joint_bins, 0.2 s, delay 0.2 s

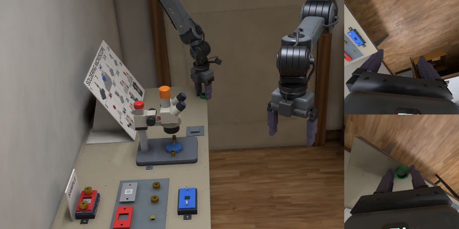R joints -3 39 -106 66 14 -28 106, -65 -304 13, 0 0 -100, 18 98 0, 47. L joints 10 3 12 88 9 -98 -21, 479 360 314, 0 0 -100, 0 100 0, 94. Torso joints 746. Base. Camera 1498 827 1027, -66 -56 -49, -60 79 -10

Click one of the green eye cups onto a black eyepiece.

128 128 128 128 128 128 128 0 128 128 128 128 128 128 128 255 128 128 128 128
